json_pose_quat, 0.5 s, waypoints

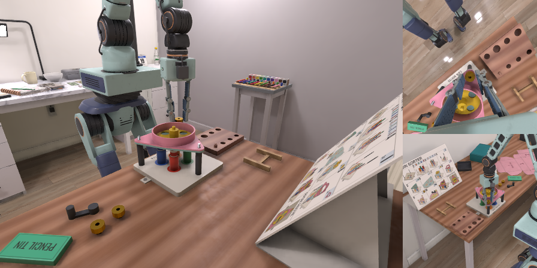R 389 -15 912, 0 0 -100, 41 91 0, 33. Base. Camera 895 -495 1153, -59 70 -40, 76 65 2
{"arm": {"position": [0.389, -0.015, 0.912], "rotation": [0.001, 0.207, 0.978, 0.000], "gripper": 0.033}, "base": [0.000, 0.000, 0.000]}

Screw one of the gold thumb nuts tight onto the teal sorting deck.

{"arm": {"rotation": [0.002, 0.498, 0.867, 0.000], "gripper": 0.018}}
